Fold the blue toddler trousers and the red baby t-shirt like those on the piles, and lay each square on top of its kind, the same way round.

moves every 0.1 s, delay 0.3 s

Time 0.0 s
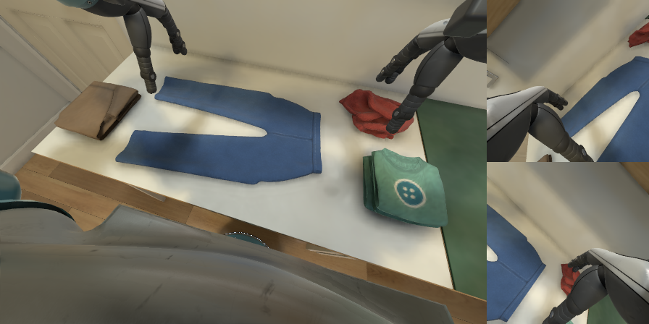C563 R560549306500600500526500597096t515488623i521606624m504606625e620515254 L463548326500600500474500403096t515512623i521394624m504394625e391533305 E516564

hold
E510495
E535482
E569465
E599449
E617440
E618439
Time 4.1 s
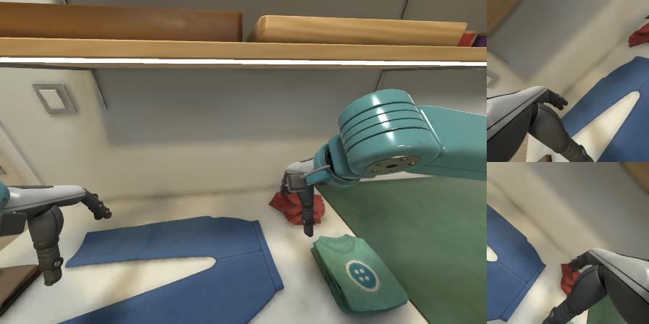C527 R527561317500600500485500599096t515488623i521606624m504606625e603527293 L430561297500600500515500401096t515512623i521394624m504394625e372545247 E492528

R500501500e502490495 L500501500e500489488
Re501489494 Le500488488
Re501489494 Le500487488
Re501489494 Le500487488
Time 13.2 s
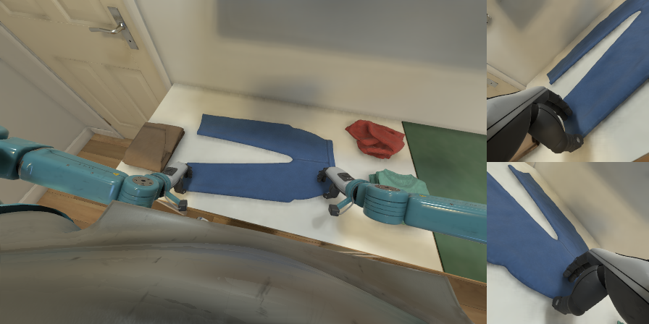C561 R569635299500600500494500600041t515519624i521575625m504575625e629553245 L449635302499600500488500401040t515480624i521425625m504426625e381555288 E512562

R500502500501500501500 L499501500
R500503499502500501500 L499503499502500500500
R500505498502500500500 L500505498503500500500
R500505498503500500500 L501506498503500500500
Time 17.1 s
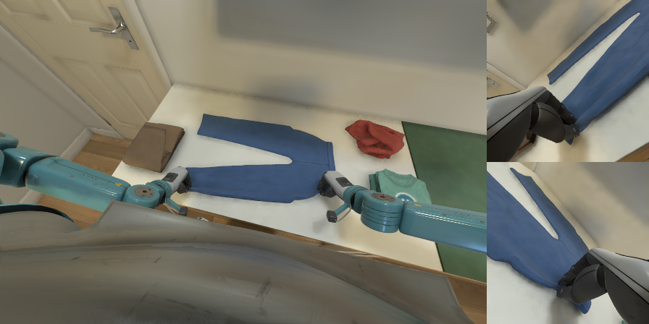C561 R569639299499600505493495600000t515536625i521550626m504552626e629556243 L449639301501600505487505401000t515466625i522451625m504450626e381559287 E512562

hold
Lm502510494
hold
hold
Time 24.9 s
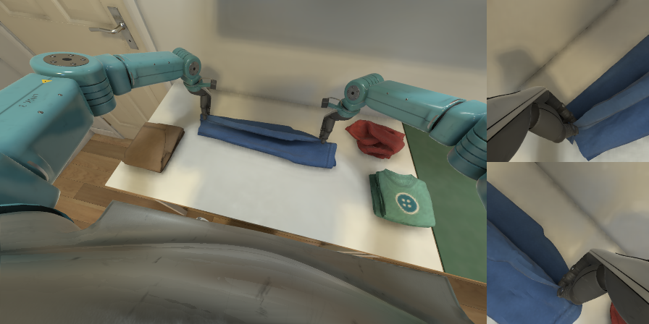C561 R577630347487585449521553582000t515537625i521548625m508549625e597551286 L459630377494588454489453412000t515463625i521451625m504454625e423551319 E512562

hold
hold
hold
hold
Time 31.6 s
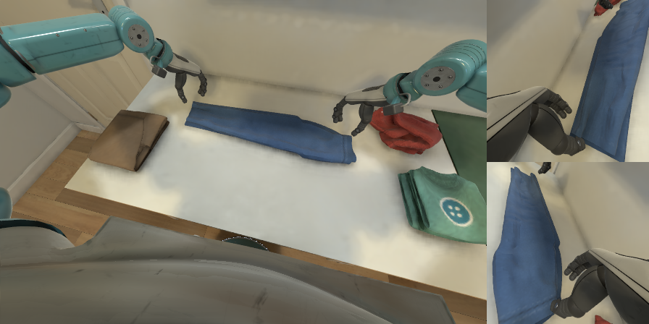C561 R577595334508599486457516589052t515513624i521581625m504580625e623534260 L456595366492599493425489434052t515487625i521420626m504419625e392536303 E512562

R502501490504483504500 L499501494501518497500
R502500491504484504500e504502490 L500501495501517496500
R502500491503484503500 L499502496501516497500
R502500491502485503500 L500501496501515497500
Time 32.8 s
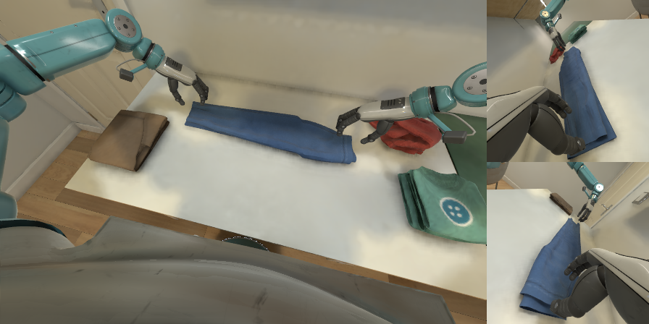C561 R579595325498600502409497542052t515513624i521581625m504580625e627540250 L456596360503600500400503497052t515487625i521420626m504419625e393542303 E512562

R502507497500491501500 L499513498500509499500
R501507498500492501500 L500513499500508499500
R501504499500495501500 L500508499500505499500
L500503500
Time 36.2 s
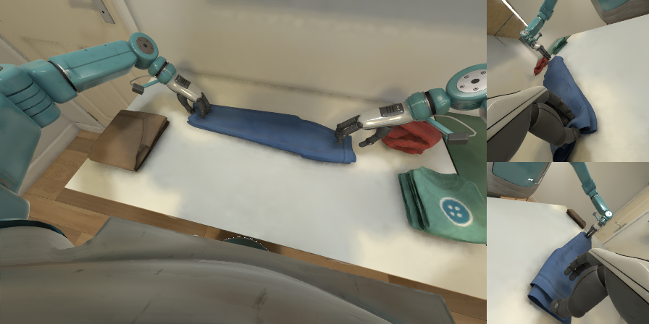C561 R580599323493600501402493520052t515513624i521581625m504580625e626544253 L458609359506600499402506520015t515469625i521438626m504438625e400549307 E512562

L503503499t500493499i500507499m500505500
L503504499t500492499i500507499m500505500
Lt500497499i500507499m500505500
Li500501500m500506500
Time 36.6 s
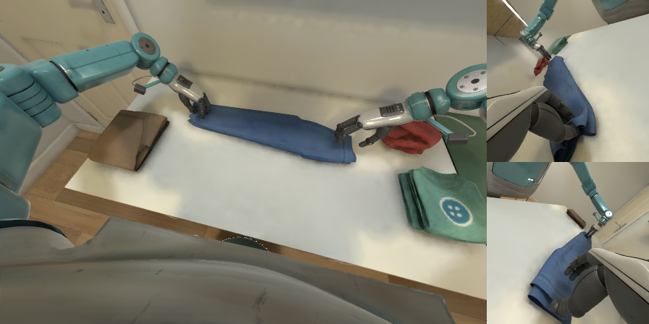C561 R579599323493600501402493520052t515513624i521581625m504580625e626544253 L460609359506600499402506519006t515465625i521445626m504443625e400549307 E512562

Li500500499m500506499
Lt501488497i499506498m500503498
Lt502474491i498513494m500506496
L499503500t504463484i498521490m501510494
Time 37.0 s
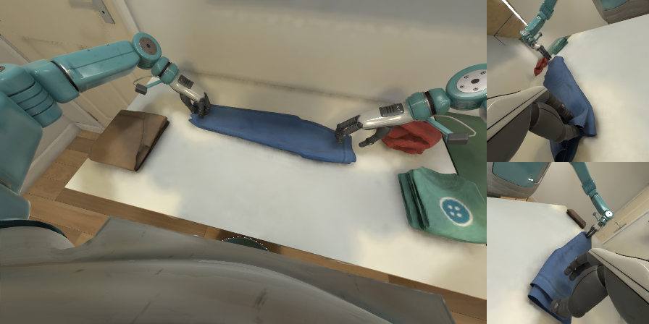C561 R579599323493600501402493520052t515513624i521581625m504580625e626544253 L460609358506600499402506520004t515467626i521449626m504447626e400549307 E512562

L500499500500500502500t505460481i498524488m501511494
L501494500
L503489499500500502500
L504485499500500502500
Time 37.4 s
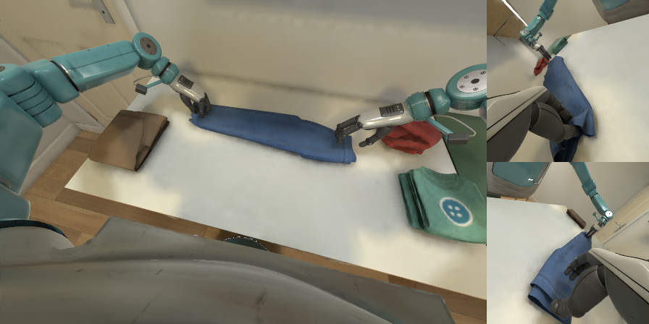C561 R579599323493600501402493520052t515513624i521581625m504580625e626544253 L460608358505600499402505520001t514465625i520449626m504447625e400549307 E512562

L506484499501500503500
L507484499501500504500
L509483498501500504500e503487504
L511482497501500504500
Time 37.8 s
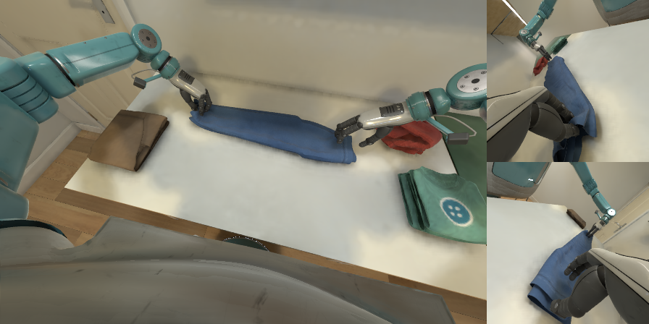C561 R580599323493600501402493520052t515513624i521581625m504580625e626544253 L461605358502600499402503520001t515464626i521449626m504447625e400546307 E512562

L514482496501501505500
L516482496501501505500
L517484496501500506500
L518487496501500506500i497525487m501512493
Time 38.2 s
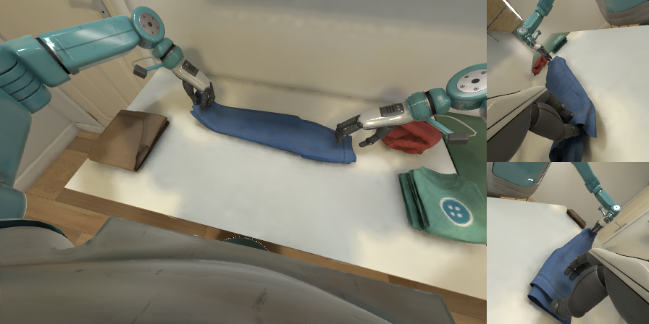C561 R580599323493600501402493520052t515513624i521581625m504580625e626544253 L465596357496600501402496520001t515464626i521449626m504447625e401542309 E512562

L517489496501500506500
L516491496501500505500m500512494
L516492496501500505500
L515494497501500505500
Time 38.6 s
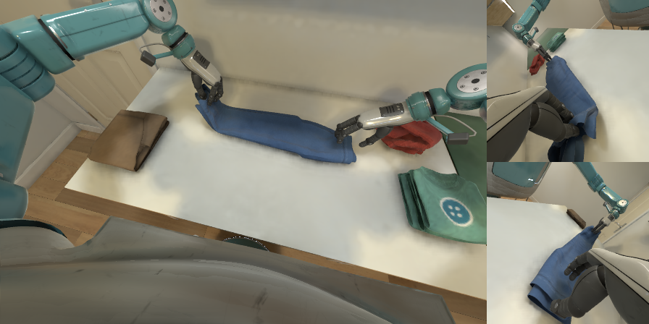C561 R580599323493600501402493520052t515513624i521581625m504580625e626544253 L472590355487599503403487520001t515465626i521449626m506448625e406537312 E512562

L514495497501500505500e513490505
L511497497501500505500
L507498498
hold
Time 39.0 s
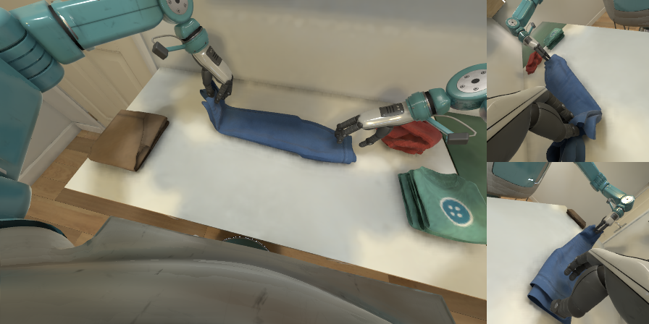C561 R579599323493600501402493520052t515513624i521581625m504580625e626544253 L479587354480598504404479520001t515465626i521449626m503448625e411534314 E512562

hold
hold
hold
L504500499501500502500
L509500498501500504500
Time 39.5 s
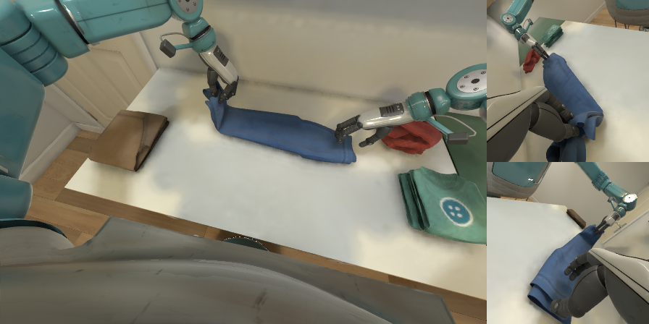C561 R580599323493600501402493520052t515513624i521581625m504580625e626544253 L481586353476597505405476520001t515465626i521449626m503448625e414532315 E512562

L512501497501500506500
L512502497501500507500
L514503497502500507500
L515503496502500507500
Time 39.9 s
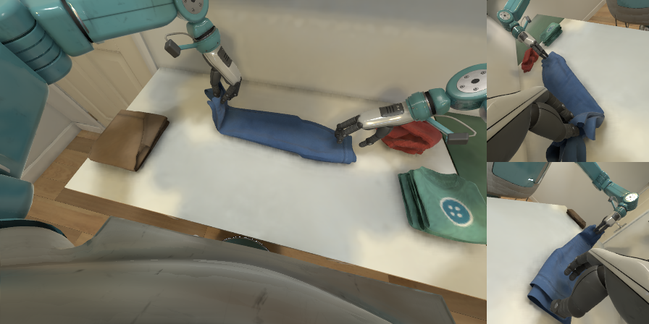C561 R580599323493600501402493520052t515513624i521581625m504580625e626544253 L483586353473596506406472519001t515465626i521449626m503448625e416531316 E512562

L517504496502500508500t505460481
L517505496502500509500
L518507495502500510500
L518508495502500510500
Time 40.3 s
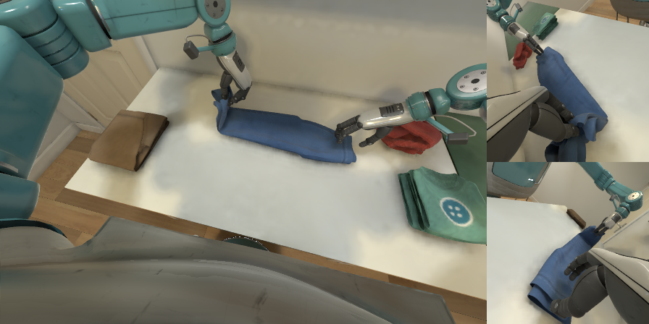C561 R580599323493600501402493520052t515513624i521581625m504580625e626544253 L489588352463592508409462519001t515465626i521449626m503448625e424530318 E512562

L518509495502500510500e532496501
L517510496502500510500
L516511496502500509500
L514512496502500507500
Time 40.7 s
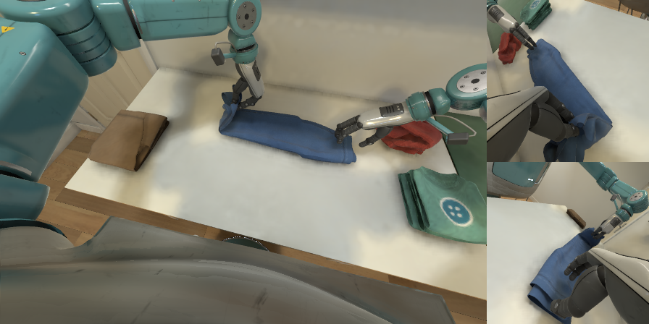C561 R580599323493600501402493520052t515513624i521581625m504580625e626544253 L496590350450586510416449517001t515465626i521449626m503448625e436529320 E512562

L512512496502500506500
L511512497502500505500
L511512497501500505500
L510511498501500504500
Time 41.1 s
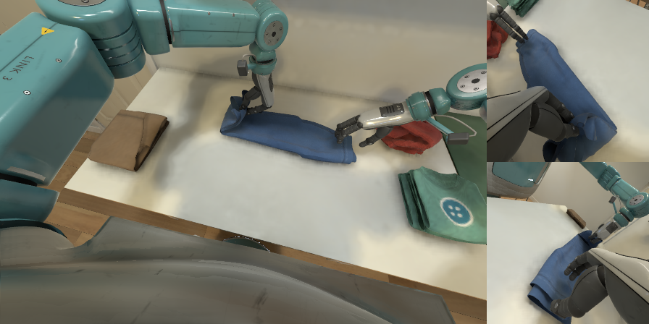C561 R579599323493600501402493520052t515513624i521581625m504580625e626544253 L501594348441579512422439516001t515465626i521450626m503448625e449529319 E512562

L506507499
hold
hold
hold
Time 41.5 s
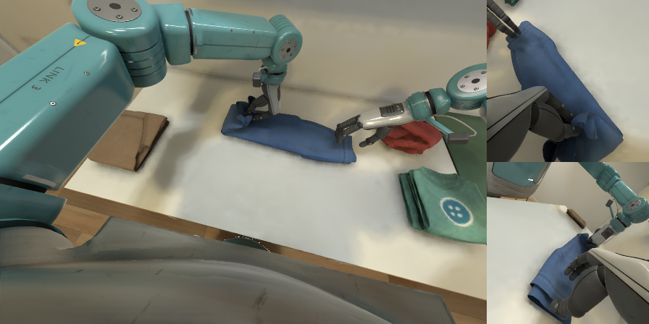C561 R579599323493600501402493520052t515513624i521581625m504580625e626544253 L506599347435574513427433515001t515465626i521450626m503448625e457532318 E512562

L500500500
hold
Lt505461481i497524488
L501500499t503472488i498514494m501504497
L503500499499500498500t501496496i500494499m501490499
L504500499499500497500t501513499i501481501m501484500
L504500500499500497500t502517499i503479499m500485500
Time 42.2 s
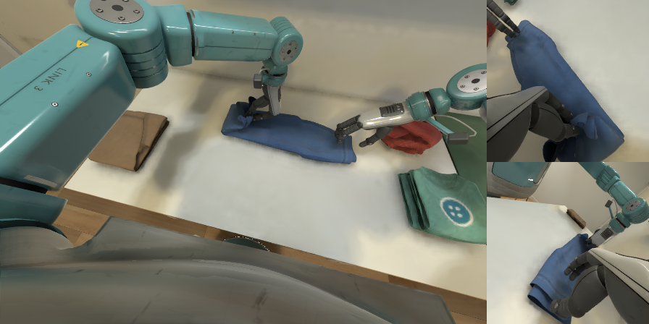C561 R580599323493600501402493520052t515513624i521581625m504580625e626544253 L506600347435575514427433514001t515465626i521450626m503448625e458533318 E512562

L504500499499500496500t501517501i502482499m500487501
L505500499499500495500t500507500i501493499m500493500
L506500499499500495500t500501500i500499500
L506500499499500495500
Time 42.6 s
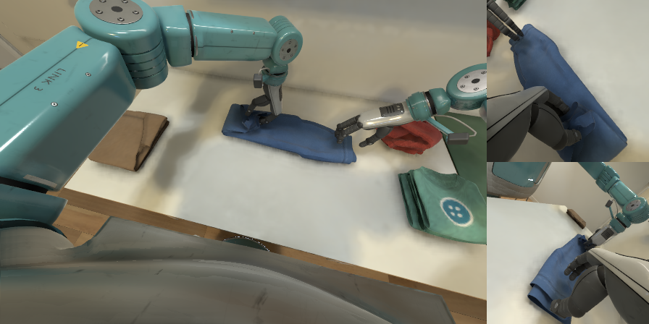C561 R580599323493600501402493520052t515513624i521581625m504580625e626544253 L508600347438577513424437515030t515476624i521430626m504432625e457533318 E512562

L506500498499500495500
L505500498499500495500i500501500
L506500499499500495500
L506500499499500495500
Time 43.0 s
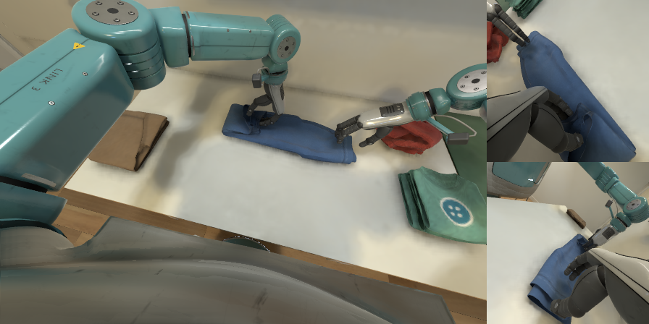C561 R579599323493600501402493520052t515513624i521581625m504580625e626544253 L510600346444582512420443516037t515480624i521427625m504427625e456534319 E512562

L504500499499500496500
L504500499499500496500
L504500499499500496500
L503500499499500497500
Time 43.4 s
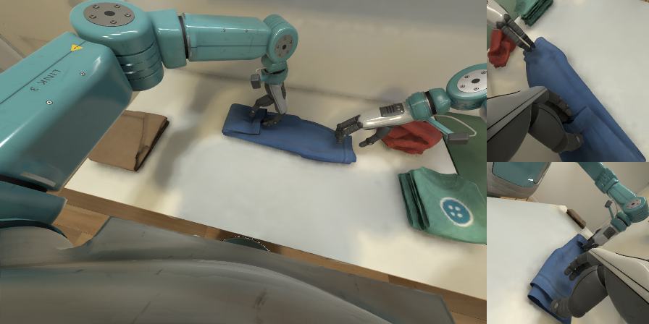C561 R579599323493600501402493520052t515513624i521581625m504580625e626544253 L513600346450586510416449517037t515479624i521428625m504427625e454535319 E512562

hold
hold
hold
R501501500 L498492501500498496500e491493502
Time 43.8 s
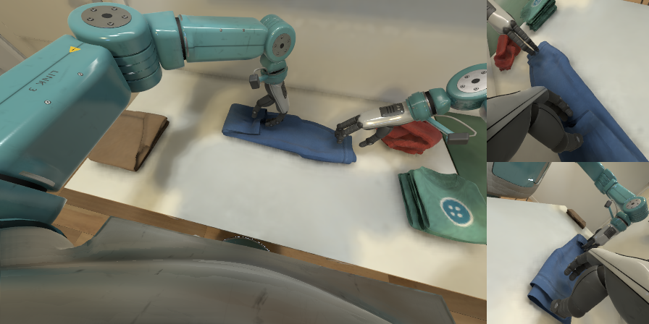C561 R580599323493600501402493520052t515513624i521581625m504580625e626544253 L515600345454588509414453517037t515479624i521428625m504427625e453535319 E512562

L495483501499496493500
R501502500 L492479501498494492500
R501502500500500499500 L492481501498494492500
R502502500 L491482502499493492500
R502502500 L489484502499492493500
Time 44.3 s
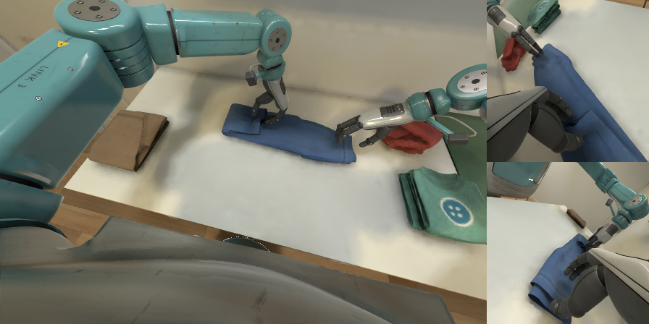C561 R580599323493600501402493520052t515513624i521581625m504580625e626544253 L514597345458590508411457515037t515479624i521428625m504427625e449533320 E512562

R502502500 L487486502500491493500
R502502500 L486488501500490494500
R501502500e500497501 L483489501500489494500
R502503500 L479489501500488494500
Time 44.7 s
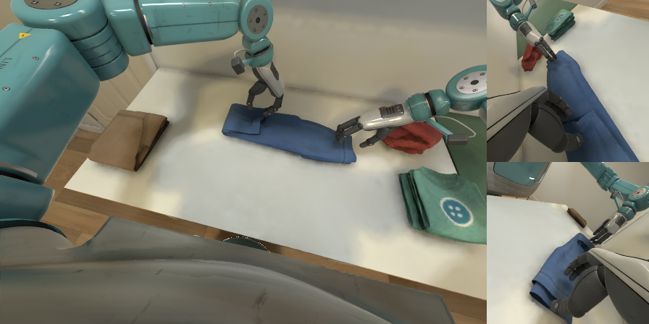C561 R581600323494600501402494520052t515513624i521581625m504580625e626544253 L510589346468595502405468506037t515479624i521428625m504427625e438531320 E512562

R502503500500500499500 L475489502500486495500
R502503500 L472489502500485495500e466492491
R502503500 L470490502501484495500
R502503500 L468491501501482495500
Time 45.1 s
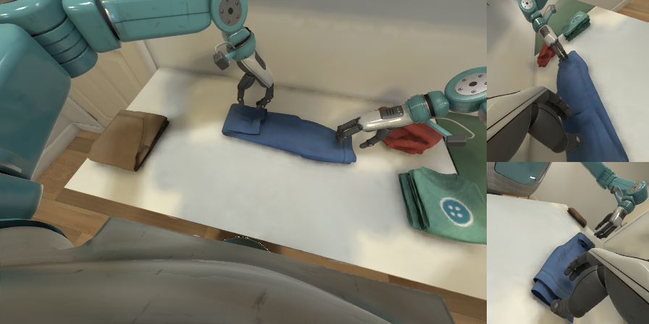C561 R581601323494600501402494520052t515513624i521581625m504580625e626543253 L505585346476597499403476493037t515479624i521428625m504427625e425529318 E512562

R501503500 L466492501501481496500
R501504500 L466493501501481496500
R501504500 L466495500502481497500
R501504500 L467496500502481497500
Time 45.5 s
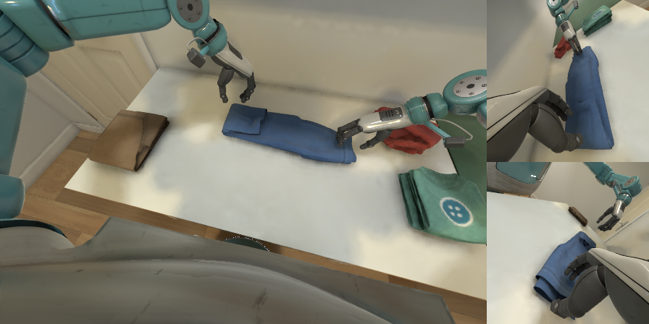C561 R582602323495600501402495520052t515513624i521581625m504580625e626544253 L491580347485599495407484468037t515479624i521428625m504427625e410527313 E512562

R500504500 L470498500502482497500
R500504500 L472499500502482498500e476500481
R500503500 L473500500502482498500e480498482
R501503500 L474500500502483498500
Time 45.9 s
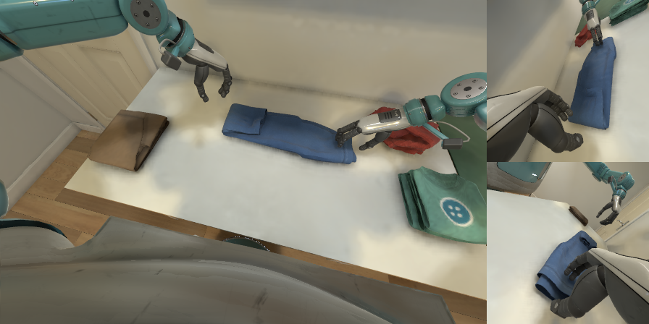C561 R583604323495600501402495520052t515513624i521581625m504580625e626545253 L477578347492600495419490442037t515479624i521428625m504427625e395527305 E512562

R500504500 L475500499501483499500
R500504501 L477500499501484499500
R500503501 L479500499502485499500
R500503500 L480500499502485500500
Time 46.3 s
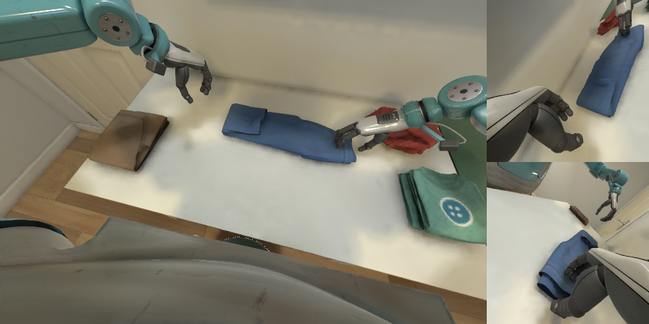C561 R583605323495600501402495520052t515513624i521581625m504580625e626545253 L466577347497600496436495423037t515479624i521428625m504427625e386527297 E512562

R500503499 L481500499501486500500
R500503500 L482500499501487500500
R500503500 L484500499501488500500
R500503500 L485500499501489500500
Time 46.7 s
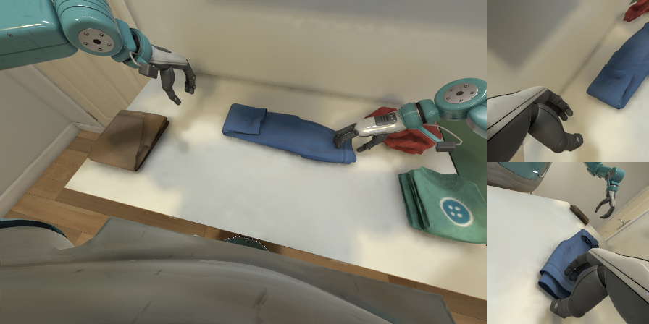C561 R583607323495600501402495520052t515513624i521581625m504580625e625546253 L457577346499600498453498412037t515479624i521428625m504427625e381528291 E512562

L486500499500489500500
R500502500 L487500499500490500500
R500502500 L488500500500490500500
R500502500 L489501499500491500500
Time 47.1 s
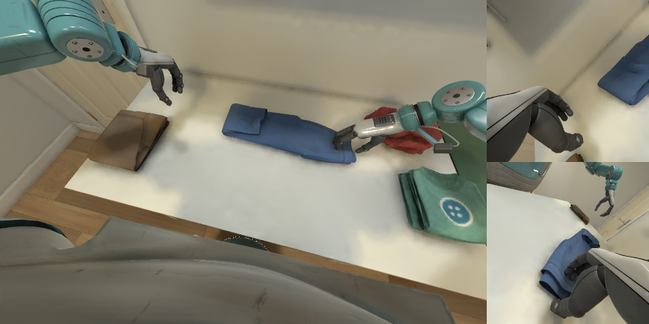C561 R583608323495600501402495520052t515513624i521581625m504580625e625546253 L449577346500600500473500404037t515479624i521428625m504427625e378529287 E512562

L493500499500494500500
R500501500
Rm500501500
hold
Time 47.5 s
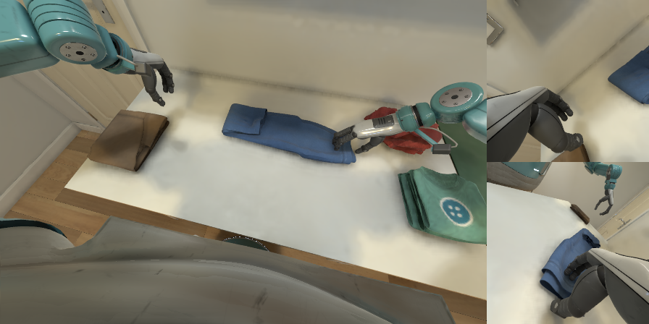C561 R583609323495600501402495520052t515513624i521581625m504580625e625547253 L444577345500600500487500401037t515479624i521428625m504427625e376530285 E512562

Rt500504500i500497501m500497500
R499501500t500505500i500495500m500495500
R497501500t500505500i500495500
R497501501t500504500i500495500m500495500
R497501501t500504500i500496500m500495500
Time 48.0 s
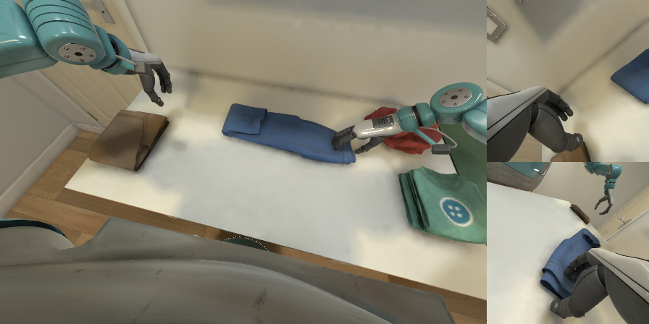C561 R583609323495600501402495520051t515514624i521580625m504580625e625547254 L443577345500600500489500401037t515479624i521428625m504427625e376530285 E512562

R497501501t500504500i500495500m500495500
R497501501t500504500i500495500m500495500
R497501501t500504500i500495500m500495500
R497501501t500504500i500495500m500495500
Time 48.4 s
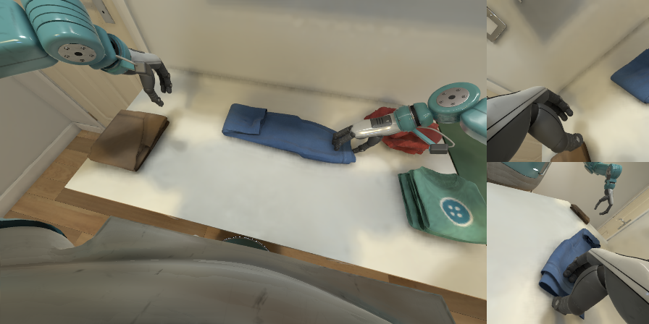C561 R581609323495600501402495520040t515519624i521575625m504574625e625547254 L443577345500600500489500401037t515479624i521428625m504427625e376530285 E512562

R497501501t500505500i500495500m500495500
R497502501t500505500i500495500m500495500
R497502501t500505500i500495500m500495500
R497502501t499505500i500495500m500495500
